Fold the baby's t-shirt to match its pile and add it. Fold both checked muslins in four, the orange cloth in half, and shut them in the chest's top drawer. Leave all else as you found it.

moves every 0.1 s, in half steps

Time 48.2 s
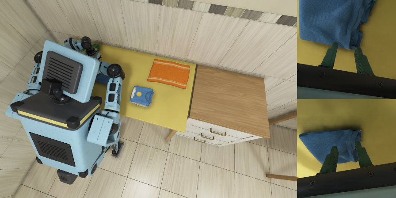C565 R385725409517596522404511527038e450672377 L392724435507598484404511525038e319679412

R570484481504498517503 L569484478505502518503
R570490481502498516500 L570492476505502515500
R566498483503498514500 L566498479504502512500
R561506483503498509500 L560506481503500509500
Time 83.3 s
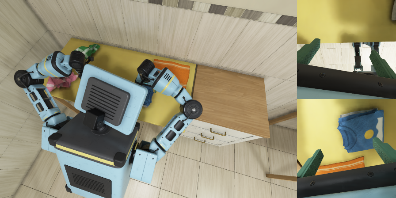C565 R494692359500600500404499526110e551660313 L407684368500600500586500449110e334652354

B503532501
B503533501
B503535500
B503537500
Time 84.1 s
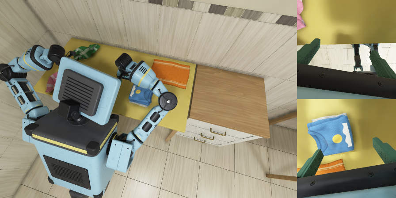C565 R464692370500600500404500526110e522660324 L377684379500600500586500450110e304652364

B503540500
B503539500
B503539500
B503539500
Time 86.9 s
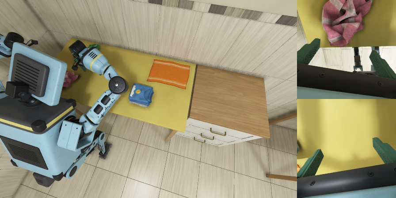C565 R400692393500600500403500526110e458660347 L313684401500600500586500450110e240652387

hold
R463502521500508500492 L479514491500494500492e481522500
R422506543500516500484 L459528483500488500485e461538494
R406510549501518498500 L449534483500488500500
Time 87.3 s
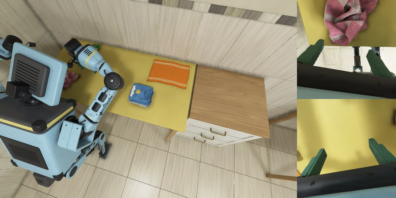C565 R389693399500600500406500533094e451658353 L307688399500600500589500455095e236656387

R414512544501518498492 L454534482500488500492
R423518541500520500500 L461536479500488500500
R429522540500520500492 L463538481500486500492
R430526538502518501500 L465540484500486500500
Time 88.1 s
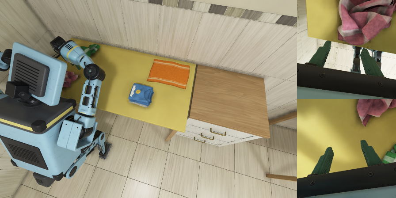C565 R358704416500600500419500559061e420660368 L292706392500600501596500473066e219668377

R447538527501518498493 L479546484500490500495
R452546526503516499500 L483548486500492500500
R456556524502514501492 L485552486500492500495
R460568522500512500500 L487554487500492500500
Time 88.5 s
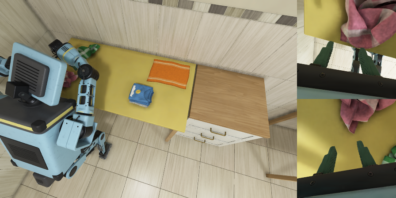C565 R348715421500600500427501568046e408665372 L288717388500600500598500479056e214675373

R466572519500510500500 L489550488500492500500
R482546510502506501500 L494530494
L499510497
hold
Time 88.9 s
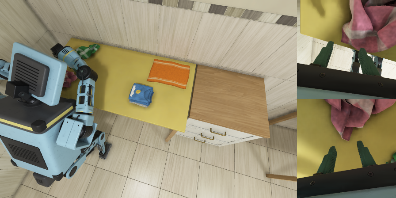C565 R344723423500600500430500571046e403671373 L287723387500600500598500482056e213678371

R500500500 L500500500
R497500501
hold
R500510500 L501510498496500500491
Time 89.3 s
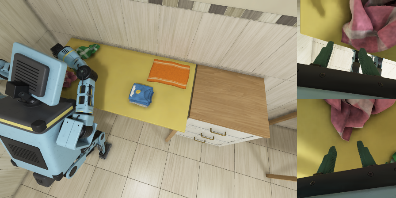C565 R344723423500600500429500571046e403671373 L287723387500600500598500482056e212678371

R501530503 L500530496490502501500
R501544503500500500497 L498542496488504504486
R499548502 L497546493485504505500e508504510
R499546502 L499546494489504502496
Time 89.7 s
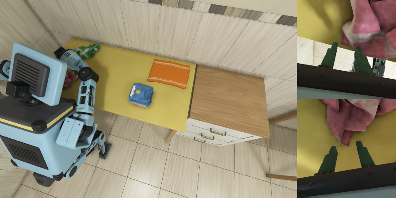C565 R344733424500600500430500571043e403675374 L287733386497599490598501480034e213680373

R500546500500500500497 L500546496494502501500
R500538500 L499538497497502501500
R502530501 L499526497
R500520500 L498516499
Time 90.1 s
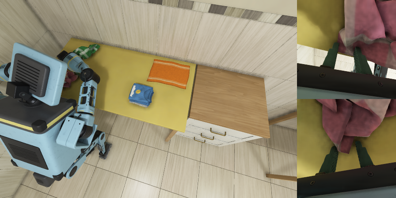C565 R344740424500600500430500571040e403680375 L287740386497599488598501478034e214682374

R500514500 L500512500
R500508500
L500504500
hold
hold
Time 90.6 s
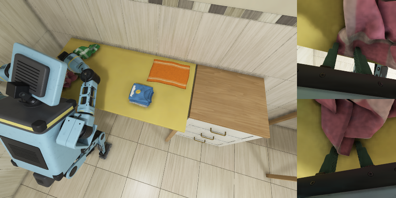C565 R344741424500600500430500571040e404681375 L287741386497599489598501478034e214683374

R500502500500500500492 L500504500500500500494
hold
hold
hold
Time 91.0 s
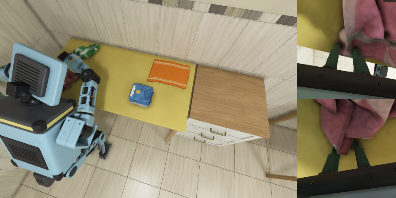C565 R344741424500600500430500571032e404681375 L287741386497599489598501478028e214683374

R500502500500500500492 L500504500499500502494
hold
hold
hold
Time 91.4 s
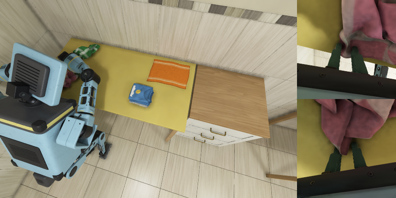C565 R344741424500600500430500571024e404681375 L287741386496599489598501478022e214682374

R500502500500500500492 L500504500498498499494
hold
R499502502 L499504502500500500500
hold
L500504500
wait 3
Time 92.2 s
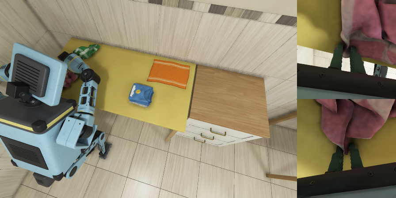C565 R344741423500600500430500571015e404681375 L287741386497599489598501479016e214683374

hold
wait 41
R499502502500500500492 L500504500500500500492
R499502502500500500492 L500504500500500500492
R499502502500500500495
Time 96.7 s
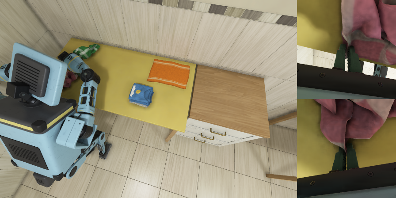C565 R344741424500600500430500571005e404681375 L287741386497599489598501479007e214683374

L500504500500500500495
R500502500
hold
hold
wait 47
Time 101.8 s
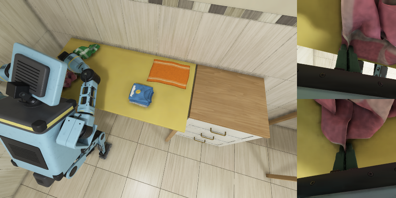C565 R344741424500600500430500571002e404681375 L287741386497599489598501479002e214683374

R502470501501500498500 L503474509503500499500
R506436502504500498500 L508442517506500499500
R511422502506500499500 L511428519506500499500
R513426501506500499500e511452490 L515428521507500497500
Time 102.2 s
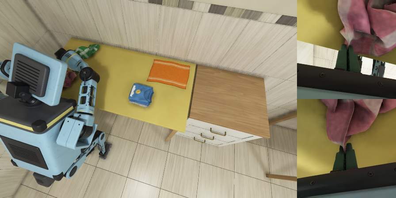C565 R345730424501600503430499571002e405675374 L289730388498600492598500479002e215679375

R518432502507498497500 L516434527508500498500
R522436502509496497500 L518436531511502498500
R527438503510494495500 L522438533514502497500
R534438503513492494500 L525438535515502495500
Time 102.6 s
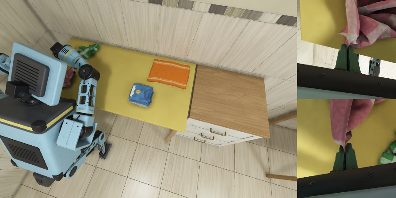C565 R350716424503599510428496569002e409665372 L292716395500600500597500478002e218673378

R542440501513492494500 L527440539515502495500e523462512
R549442501513492494500 L529442543517502496500e525462514
R554444502513492494500 L533442545517504496500
R555446500513492494500 L533444545517504496500
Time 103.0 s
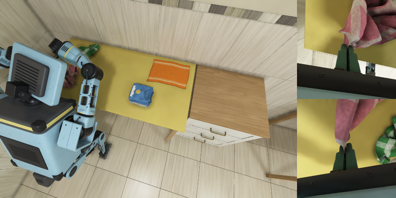C565 R360703425506598521423492563002e418657368 L299702404503599512597500476002e224666381

R557446501513492494500 L534444543517502496500
R558444499513490494500 L536444544518502495500e532486523
R554446497513492494500 L536446544518502495500
R554446497514492493500 L537448546518502495500
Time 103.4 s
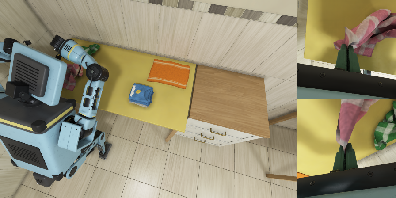C565 R373691424509595531419489557002e429651362 L307690414506597524597500474002e231661386

R553448496514492493500 L539448542519502496500
R553448496515492491500 L539450542520500494500
R553446496514492490500 L541450543522500493500
R554448494514494490500 L544450543520500494500
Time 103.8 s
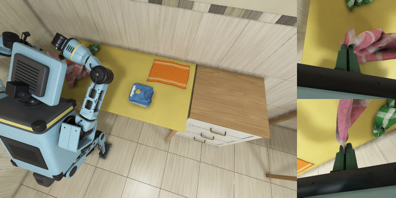C565 R385679424512590543414488550002e438647355 L315679423510592538596500474002e239656389

R554450494515494491500e540494471 L547450542520500494500
R557450494514492493500e542502472 L548450543520500494500
R557450494514492493500 L548452543520500494500e542488516
R556450491515494491500 L551454543520500494500e546492518
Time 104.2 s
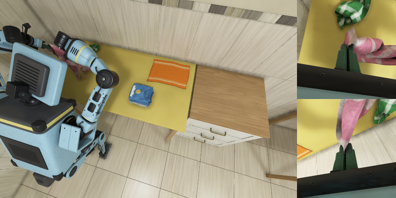C565 R397668422515583553411488544002e447646348 L325668433514585551597500474002e248652392

R556452491515494491500e540502468 L551456543522500493500
R553456492513492492500e537516479 L549458539520502494500
R534474496508496495500e523514491 L530474524512502496500
L509492508
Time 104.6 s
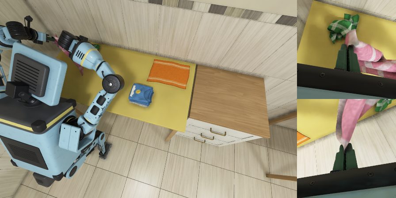C565 R408659420517577562409489539002e454647343 L335659440517577562596500473002e256649394

R497500501501500498500
hold
hold
hold
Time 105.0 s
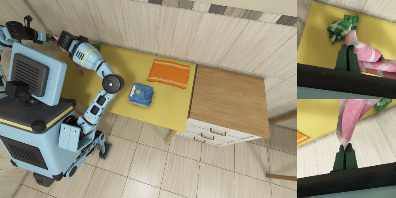C565 R407659421517576562409489539002e454647343 L335659440517577562596500473002e256649394

hold
L500500500
hold
hold
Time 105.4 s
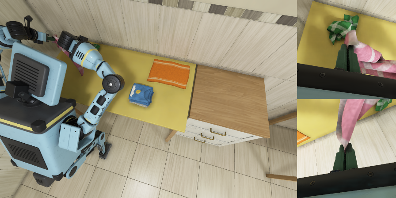C565 R407659421517576562409489539002e454647343 L335659440517577562596500473002e256649394

hold
hold
hold
hold
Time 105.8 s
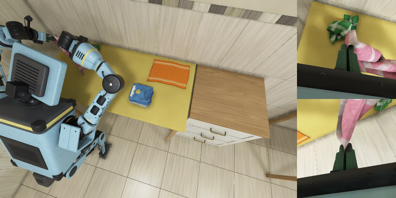C565 R407659421517576562409489539002e454647343 L335659440517577562596500473002e256649394

hold
hold
hold
hold
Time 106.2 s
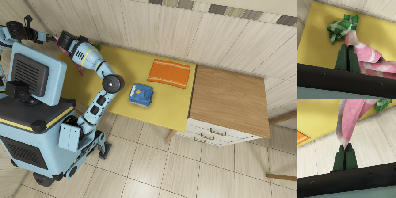C565 R407659421517576562409489539002e454647343 L335659440517577562596500473002e256649394

R503498499496492495500 L498498499502510508500
R504496498494484491500 L497496501504522517500
R505494496493482488500 L496496500502528518500
R505496496494482487500 L496496500501528520500
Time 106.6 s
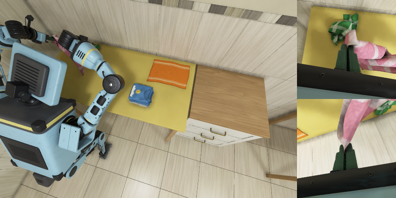C565 R408659420516578561405496531002e454647343 L334659440518577561591509461002e256649394

R505496496493480488500 L496496500503526521500
R505496496493482488500 L497496498504526519500
R507496497493482488500 L497496498502526518500
R505496496493482488500 L496496500501528520500
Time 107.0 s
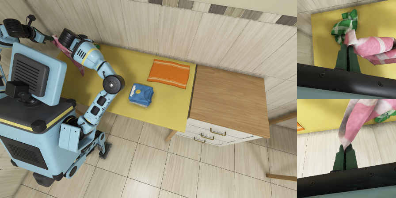C565 R409658419515579559402506516002e454647342 L334658440518579559579524444002e256649394

R507496497493482488500 L496496500501528520500
R507496497494482487500 L496496500502526518500
R505496496494482487500 L496496500504526519500
R505496496493482488500 L496496500504526519500
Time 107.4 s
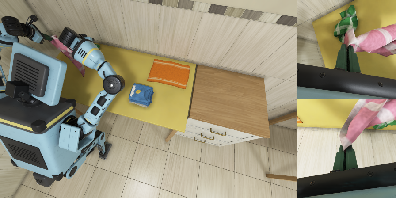C565 R410657419514580558401516502002e455647342 L333657440518581556561535430002e256649394

R506496494493482488500 L496494500502526518500
R506496494493482488500 L496496500501526520500e500494496
R505494496493482488500 L496496500503528521500
R507494497493482488500 L496496500504528519500
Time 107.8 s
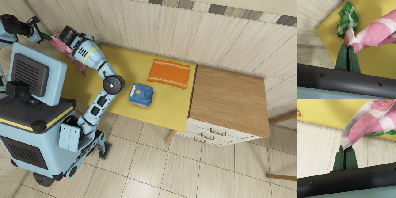C565 R412656418513582555404524487002e455647342 L332656440517582554540545420002e257648393

R505496496494482487500 L494496498502526518500
R505496496494482487500 L494496498501526520500
R505496496492482487500 L496494500501526520500
R507496497493482488500 L496494500502528518500
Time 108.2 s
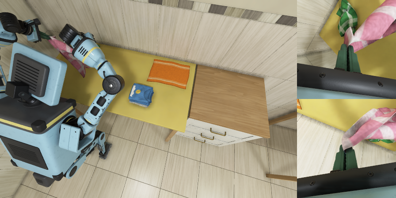C565 R413655417514584553409532473002e454646342 L330655439515584552516550415002e257648393

R507496497493482488500 L496496500502528518500
R505496496493482488500 L496496500502524518500
L498498499502514511500e500492496
hold
